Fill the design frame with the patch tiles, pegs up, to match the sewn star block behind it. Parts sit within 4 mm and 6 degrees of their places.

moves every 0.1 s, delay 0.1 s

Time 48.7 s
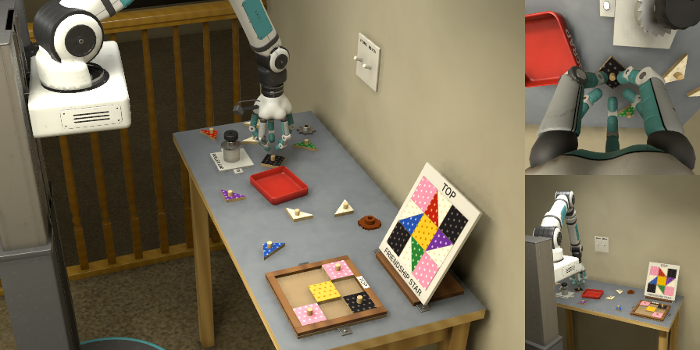C532 R508749692501600500552500585035t500475647i524492646m515521647r485521646l475492646e464599659

R500504499500500500500
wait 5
R499499498
hold
R500498498
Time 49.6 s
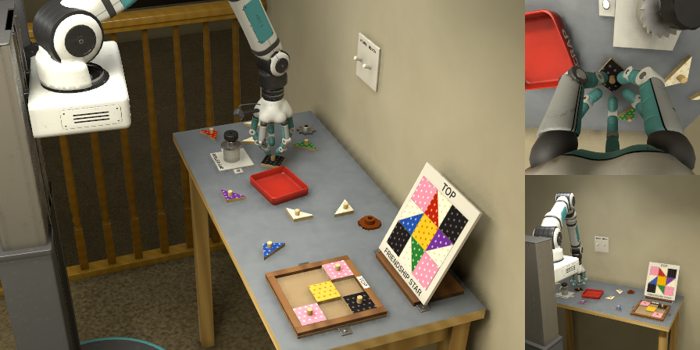C532 R508752692500600500552500586035t500475647i524492646m515521647r485521646l476492646e465602660

hold
hold
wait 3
R499507500t500504500i497501500m498497500r502497500l503501500
R500514500t500505500i496501500m497496500r502496500l504501500
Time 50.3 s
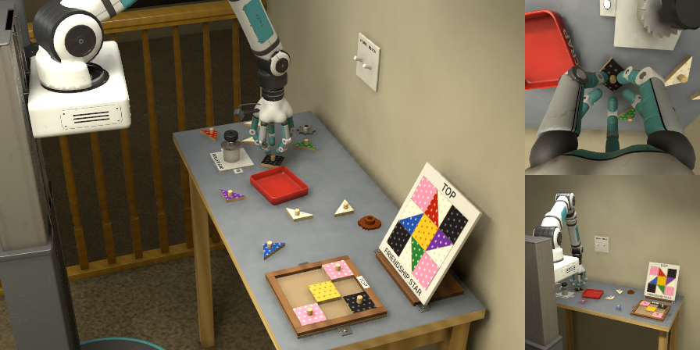C532 R508751692500600500552500586035t500475647i524492646m515521647r485521646l476492646e465602660

R500516500t500506500i495502500m497496500r503496500
R500514500t500506500i495502500m497495500r503496500l504501500
R499509499t500505500i495502500m497495500r503496500l504501500
R499504499t500505500i495502500m497495500r503496500l504501500
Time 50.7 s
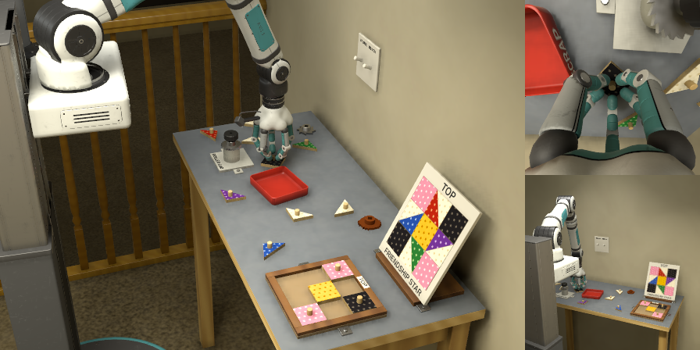C532 R508758692500600500552500586024t500481647i520494647m512517647r488517647l479493646e467607661

Rt500506500i495501500m496495500r503496500l504502500
Rt500506500i495501500m496495500r503496500l504502500
Rt500506500i495502500m496495500r503496500l505502500
Rt500500499i495502500m496495499r503496500l505501500
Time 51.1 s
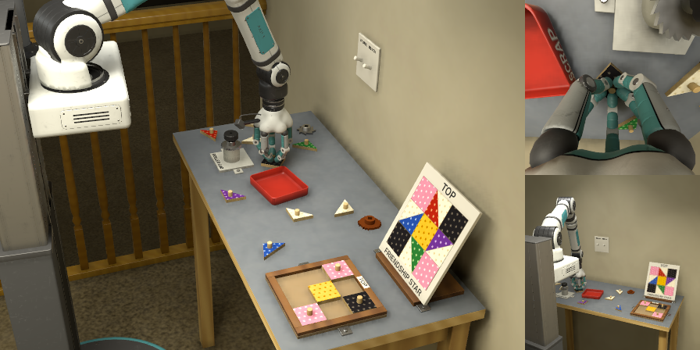C532 R508759692500600500552500586012t500487647i514495647m508511647r491512647l484495647e467608661

Ri494502500m499499499r503495500l505501500
Ri493502499r501499499l505502499
R499498498t500505498i495502497m496495497r503496497l503501498
R499492498t500510496i490503493m492489493r507491493l509503494
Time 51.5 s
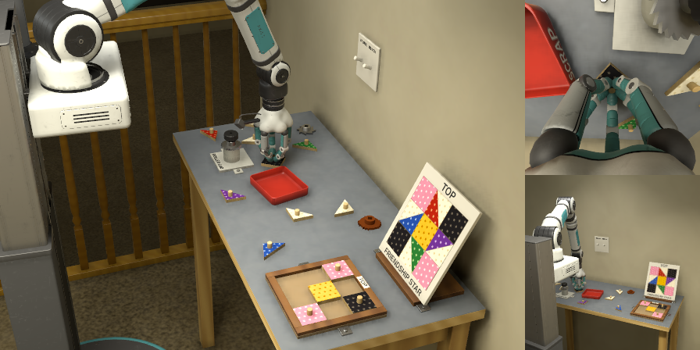C532 R508759692500600500552500586010t500486647i511496648m507510648r492510648l487496647e467608661

R499482499t500513494i484505489m489485490r510486490l514505490
R499470499t500512493i484505489m489485489r511486489l516505490
R499462498
R500455496500502500500
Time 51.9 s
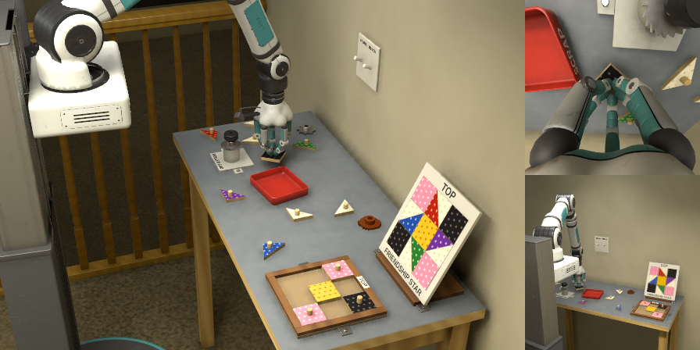C532 R508754692500600500552500586007t500489647i510497647m506509647r493510647l488496646e465602660

R501450493500505500500l515505491
R504449486500506500500
R507451478500507501500
R510454467500508501500
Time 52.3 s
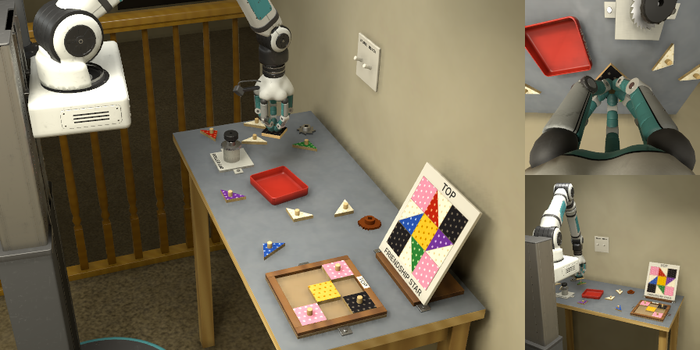C532 R509732689501600500557500582006t500489646i510497647m506509647r493510647l488496646e459587653

R513458457500508500500
R514465448500509500500i486504491m490485489
R514472444500510500500
R514480441499510500500
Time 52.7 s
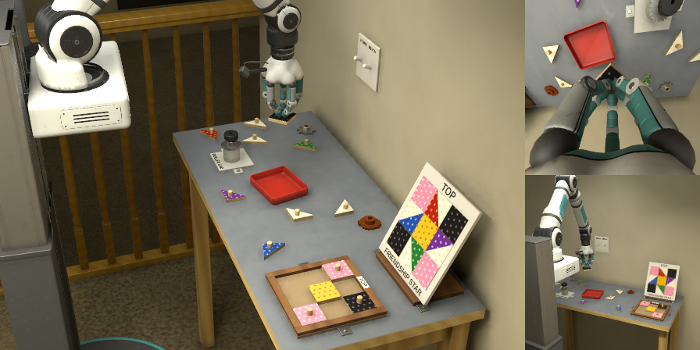C532 R514714672500600501567499575006t500489646i510497647m506509647r493510647l488496646e454575640

R514485439499510500500
R512489438499511500500
R510492437500511500500
R507495436500511500500
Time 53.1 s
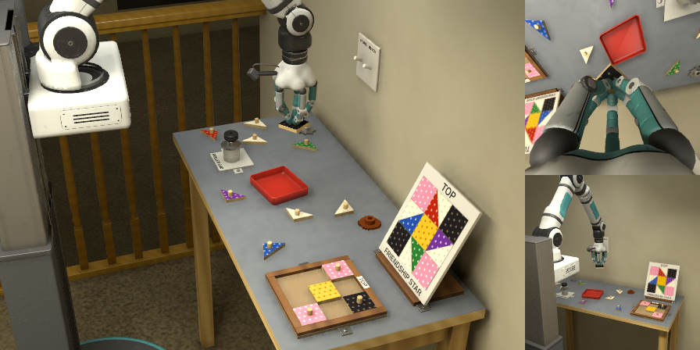C532 R521707646500600500577500563006t500489646i510497647m506509647r493510647l488496646e453570627

R505498435499511500500
R502500435499511500500
R499501436499511500500
R497503436499511500500
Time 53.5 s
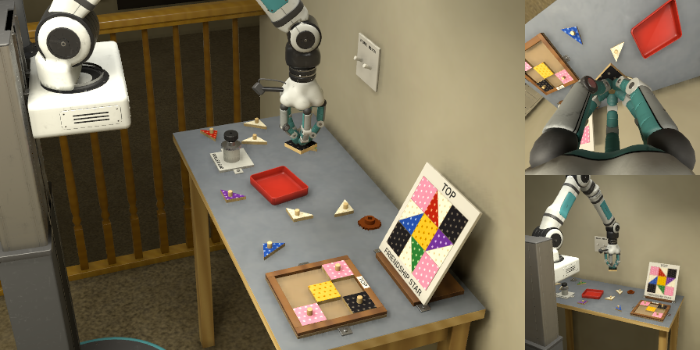C532 R523706618500600501587500549006t500489646i510497647m506509647r493510647l488496646e454568614

R495507436499511500500t500513493i487504491m489485488r510486490l514504491
R493511437500511500500
R491515439500510500500
R490522442499509500500
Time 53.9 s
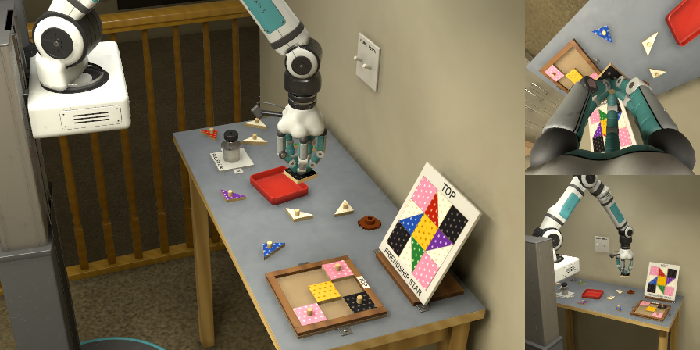C532 R522709591500600501594500534006t500489647i510497647m506508647r493509647l488496646e455570602

R490529446499509500500
R491537454499508500500
R492543463499507499500
R494547475499507499500
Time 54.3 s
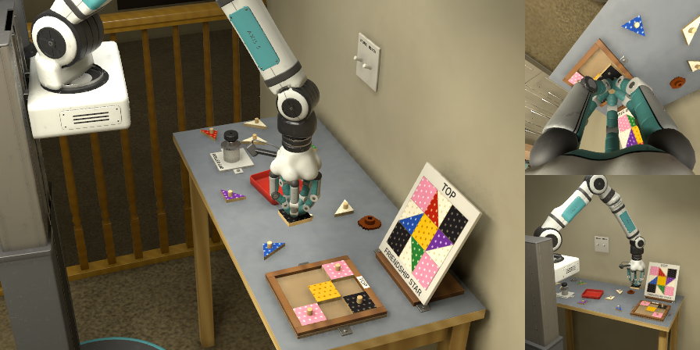C532 R518722567499600501598500521006t500489647i510497647m506508647r493509647l488496646e460578589

R496547485499506500500t500513492i488504492
R498544494
R499538499
R499529501500501499500
